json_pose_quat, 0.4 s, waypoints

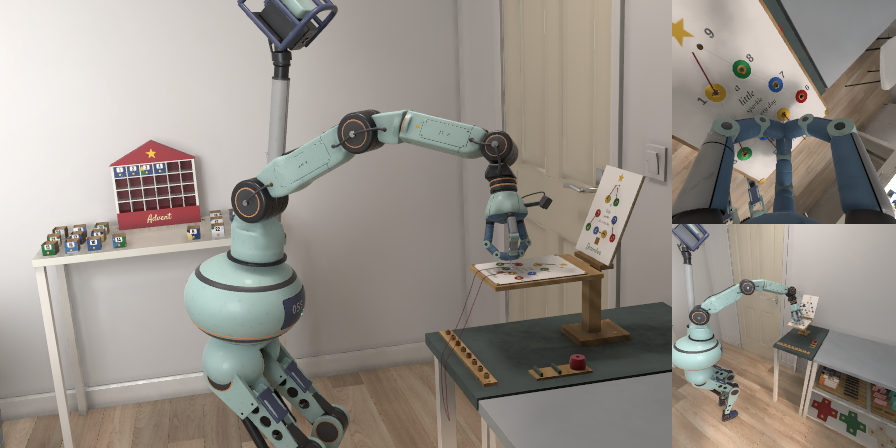R 667 -225 1007, 14 -42 -90, -63 -73 25, 0, tips 0 -6 132, 6 3 132, -6 3 132. Base. Camera 901 -1901 1517, -34 91 -24, 94 34 -7
{"arm": {"position": [0.667, -0.225, 1.007], "rotation": [0.181, 0.921, -0.317, 0.138], "gripper": 0.000, "thumb": [0.000, -0.006, 0.132], "index": [0.006, 0.003, 0.132], "middle": [-0.006, 0.003, 0.132]}, "base": [0.000, 0.000, 0.000]}

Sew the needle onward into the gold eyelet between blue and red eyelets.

{"arm": {"position": [0.667, -0.225, 1.000], "rotation": [0.210, 0.912, -0.314, 0.163], "thumb": [0.001, 0.000, 0.127], "index": [-0.006, -0.003, 0.122], "middle": [0.002, -0.001, 0.127]}}
